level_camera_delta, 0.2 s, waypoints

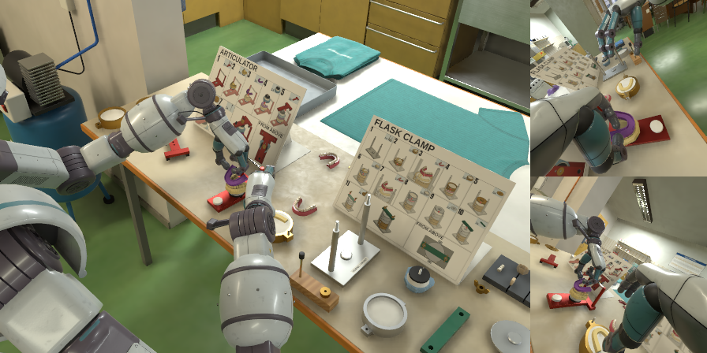R -9 893 963, 10 84 53, 15 -54 83, 94, tips 21 1 153, 30 115 155, 6 115 155. L -100 967 1177, -2 100 -1, -84 -1 54, 3, tips 24 -39 133, 27 -71 136, 9 -55 81. Base. Camera 1051, 0 64 77, 100 0 0

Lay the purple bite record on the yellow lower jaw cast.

R500500500500500500501t500500500i500500500m500500500 L501503500491500506497t501496499i501504498m500500500 B500500500
